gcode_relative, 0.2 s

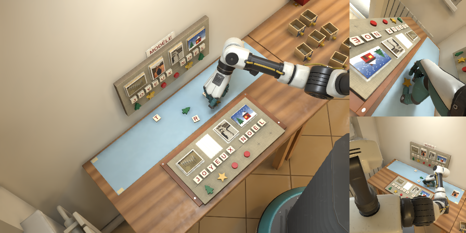R 512 -349 19, 0 0 -100, 49 87 0, 21, tips 16 21 106, 17 71 107, 6 44 73, -10 40 65, -21 39 58. Base. Camera 454 399 1298, 15 -45 -88, -98 -16 -8

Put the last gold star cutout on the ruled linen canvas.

G91 G1 X0.2 Y-0.1 Z-1.0 A0.0 B0.0 C0.0 S24.0
M100 (middle) 0.0 1.0 0.4
M100 (ring) 0.0 0.0 0.3
